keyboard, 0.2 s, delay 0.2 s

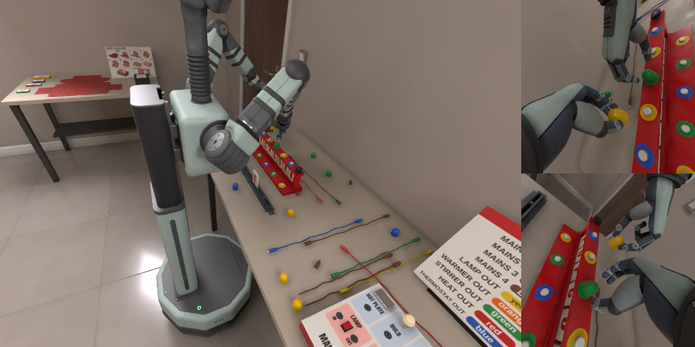R 128 559 1037, 4 100 2, 11 -2 99, 39, tips 12 13 104, 20 65 105, 5 64 105, -8 35 51. L 104 528 1142, 0 100 0, -96 0 28, 17, tips 12 -22 105, 20 -52 106, 4 -52 105, -8 -36 47. Base. Camera 714, 4 60 80, 100 -7 0

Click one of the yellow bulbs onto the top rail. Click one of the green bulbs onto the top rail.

R> d43 f7 s10 l2 z14 ring 0 1 1 L> a4 f11 s10 x15
